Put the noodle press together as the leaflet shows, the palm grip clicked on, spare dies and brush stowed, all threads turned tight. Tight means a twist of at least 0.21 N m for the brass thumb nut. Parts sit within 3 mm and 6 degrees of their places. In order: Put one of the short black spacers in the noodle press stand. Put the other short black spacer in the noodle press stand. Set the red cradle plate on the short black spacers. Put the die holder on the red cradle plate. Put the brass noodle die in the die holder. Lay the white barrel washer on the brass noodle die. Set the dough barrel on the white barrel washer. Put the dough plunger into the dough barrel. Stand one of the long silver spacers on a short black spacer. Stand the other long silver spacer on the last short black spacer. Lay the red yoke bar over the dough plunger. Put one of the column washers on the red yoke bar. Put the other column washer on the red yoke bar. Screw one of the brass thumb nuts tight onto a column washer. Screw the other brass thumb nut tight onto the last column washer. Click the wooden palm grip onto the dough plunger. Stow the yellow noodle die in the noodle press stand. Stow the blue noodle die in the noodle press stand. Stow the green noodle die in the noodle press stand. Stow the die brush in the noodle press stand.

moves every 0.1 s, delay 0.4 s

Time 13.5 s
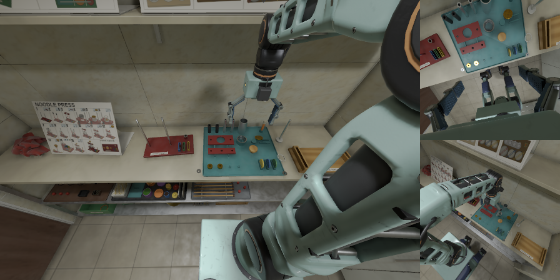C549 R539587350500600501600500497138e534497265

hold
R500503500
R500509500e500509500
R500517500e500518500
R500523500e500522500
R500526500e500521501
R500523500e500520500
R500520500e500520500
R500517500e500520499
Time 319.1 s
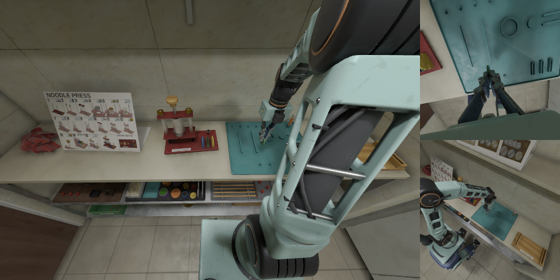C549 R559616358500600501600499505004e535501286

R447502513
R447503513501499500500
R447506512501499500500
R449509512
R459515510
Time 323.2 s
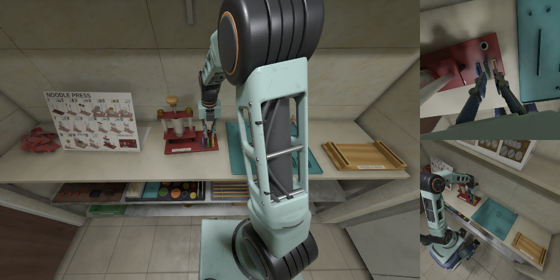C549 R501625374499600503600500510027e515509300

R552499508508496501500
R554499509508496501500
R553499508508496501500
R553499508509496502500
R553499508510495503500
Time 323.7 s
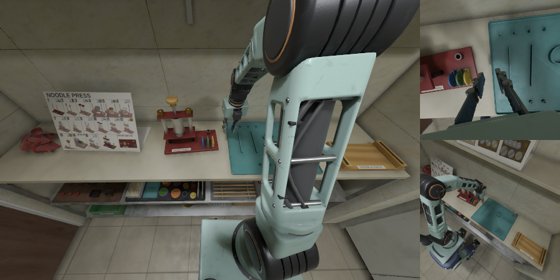C549 R532622379495598519598501519032e530504293

R553499508510495503500
R552499509509495502500e526505504
R552499509509495502500e527507506
R552499508509495503500
R553499508509495503500
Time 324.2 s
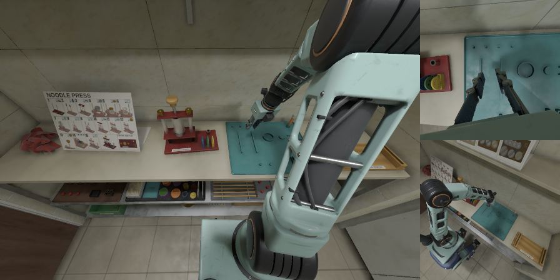C549 R558621382490594533597501526032e540504292

R552499508510495503500
R552499508510495503500
R553499508511495503500
R552499509511495503500
R553499508509496503500
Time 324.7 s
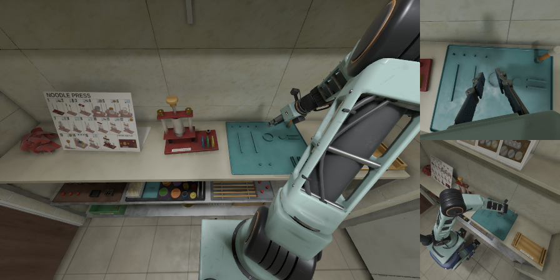C549 R588621387481586547594501535032e557508295

R552500509506497503500
R548505512506497503500
R539510516506497503500
R520514517505499501500
R501515515
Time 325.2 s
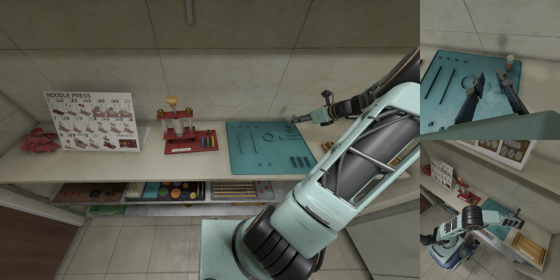C549 R617620391472575559590499544032e580520297

R495510510
hold
R499500500
R499499500500500500500
hold
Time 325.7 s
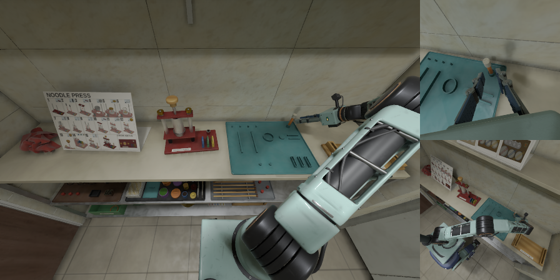C549 R630626398467570563588499547032e594537302

hold
R497507505
R494514510
R492517513
R493515513
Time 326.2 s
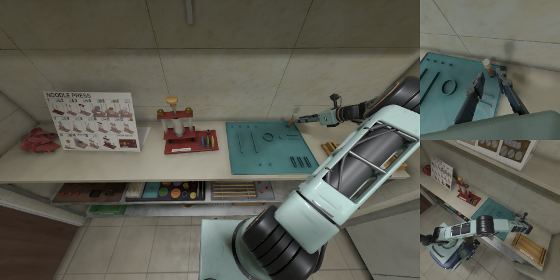C549 R629626399467570563588499547032e594537303

R494513511e498509511
R495509509
R497505505
hold
R500500500
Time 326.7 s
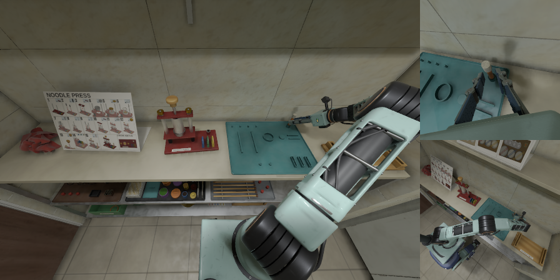C549 R626634405467570563588499547032e594542307

R500500500500500500476
hold
hold
hold
hold
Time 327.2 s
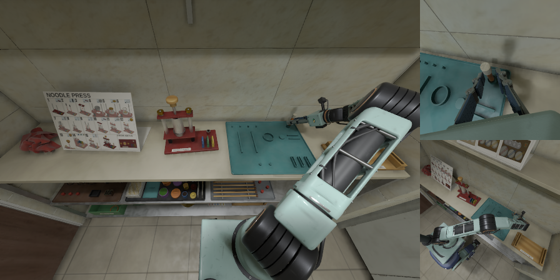C549 R625635406467570563588499547031e593543309

hold
R500500500500500500494
hold
hold
hold
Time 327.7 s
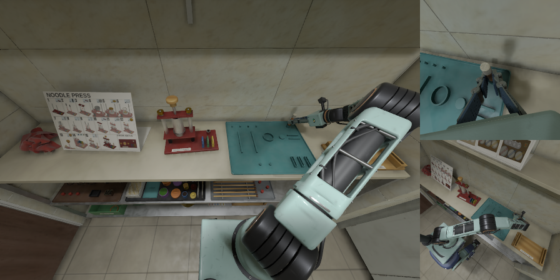C549 R625635406467570563588499547013e593543309

hold
R500490500
R498481500
R490477498500498500500
R480479497500496501500
R467480496499493501500
R456482495499490500500
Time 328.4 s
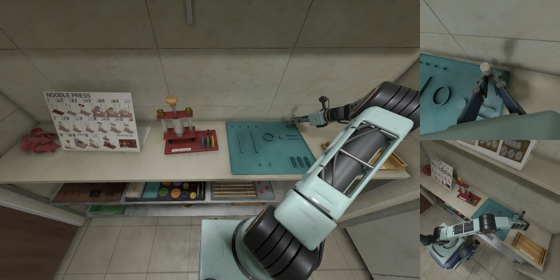C549 R625631406468570563588499547012e592541308

R451483494500489500500
R453484493500489500500
R452485494499489501500
R450487494499489501500
R450490494500489500500
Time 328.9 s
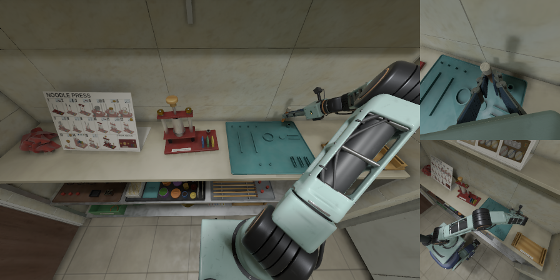C549 R608621404460570559582499557012e586532306

R450491493500490500500
R449494493500490501500
R448496494500489500500
R450499494499489500500e482492503
R449500493499489500500
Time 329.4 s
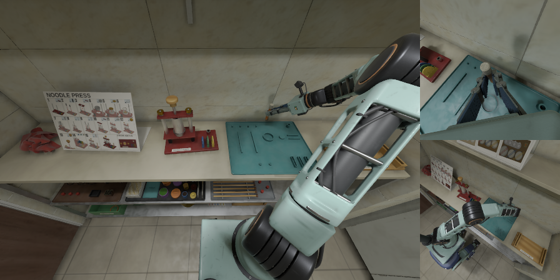C549 R581614401450571550569498572012e576522303

R449502493500490500500
R450503494500490500500
R449504494500490501500
R449505494500490501500
R450506493500490500500
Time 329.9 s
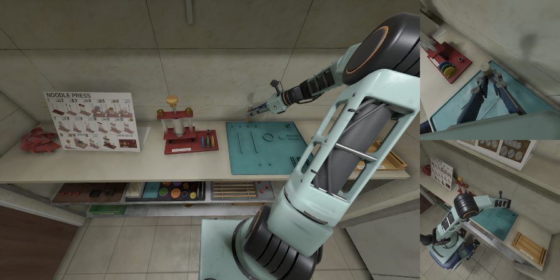C549 R552613398441571539554499584012e567516303

R450508493500489500500
R450509493500489500500
R452509493500490500500
R459509494500492500500
R468511496500494500500
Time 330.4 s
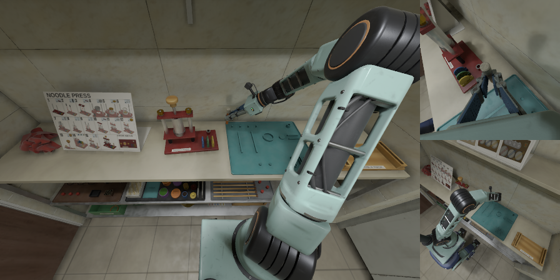C549 R524616395434571527537499593012e560515306

R481514498500496500500
R493515499
R499509500
hold
R500500499
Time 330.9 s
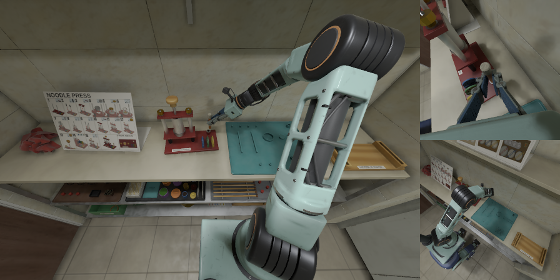C549 R501623392431571515521499598012e555519313

hold
R500500500
R500502501
R500505501
R500506501
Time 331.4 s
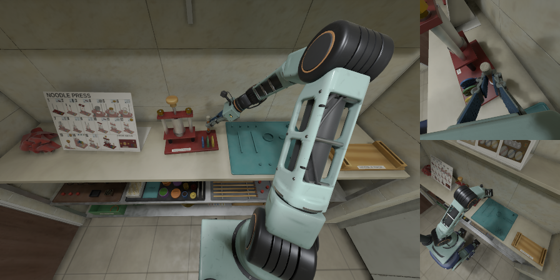C549 R501626392431571515521499598012e555520314

R500505500
R500505500
R500505500
R500505500
R500505500500500499500
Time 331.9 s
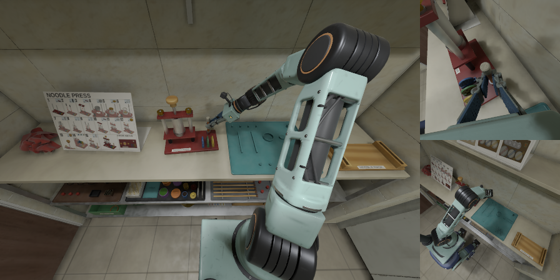C549 R501628392431571515521499598012e556521315

R500505500
R500505499
R501506500
R501505500
R500503500
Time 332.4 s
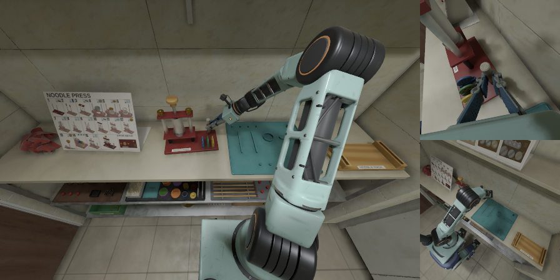C549 R501631393432572515521499598012e556523317

hold
hold
hold
R500500500500500500511
hold
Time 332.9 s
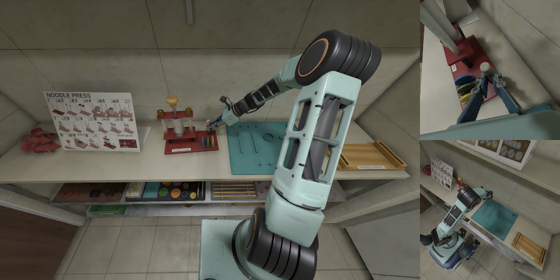C549 R501633393432571515521499598012e556524317

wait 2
R501499499
R507491498e497494494
R513481497500500500536
R517473495
R519468492
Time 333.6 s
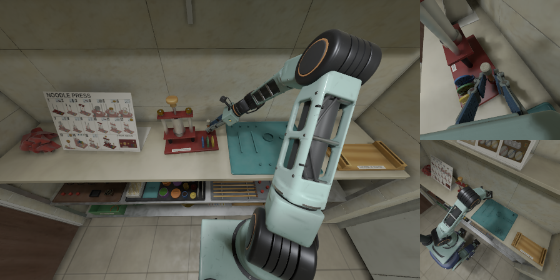C549 R501633392432571515521499598024e556523317

R519463486
R519459481
R518456478
R517457477
R513466481
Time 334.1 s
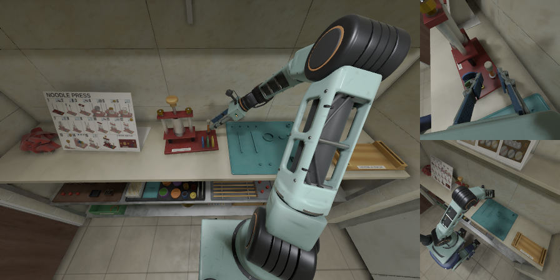C549 R508621390432571516521498598048e556517310

R509477487
R505489494
R502496498
hold
hold
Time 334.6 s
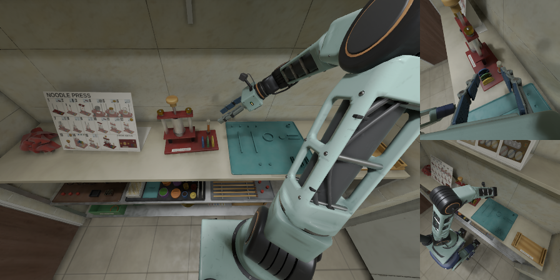C549 R518598378432572516521498598060e551505291

hold
hold
hold
hold
hold
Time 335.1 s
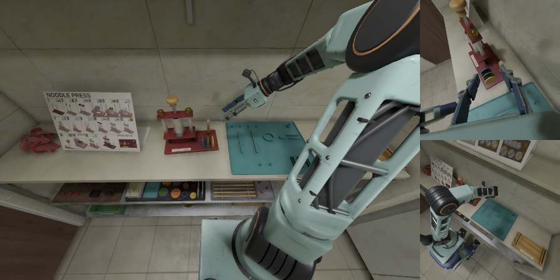C549 R519596377432572515521499598060e551505290

hold
hold
hold
hold
hold
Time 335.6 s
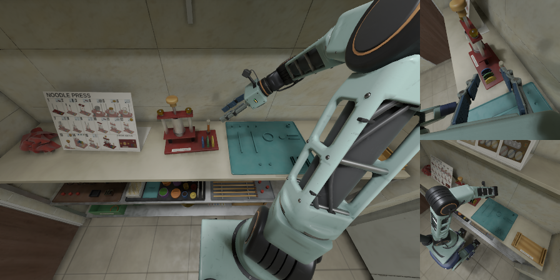C549 R518596377432572515521499598060e551505290

hold
hold
hold
hold
hold
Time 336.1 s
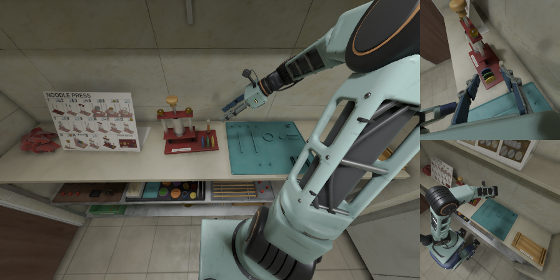C549 R519596377432572515521499598060e551505290

done
